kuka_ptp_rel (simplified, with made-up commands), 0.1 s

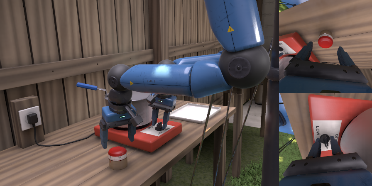R joints -40 -17 105 -11 -82 129, 310 -74 79, 20 -7 -98, 98 5 19, 34. L joints -4 -22 111 10 -74 -32, 352 162 101, 25 -18 -95, 57 82 0, 83. Torso joints 800. Base. Camera -75 762 423, 48 -85 -23, -88 -48 -6

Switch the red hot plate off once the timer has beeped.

R: PTP_REL {A1 0.03, A2 -0.01, A3 0.03, A4 0.03, A5 0.01, A6 -0.29}
R: GRIP(0.0)
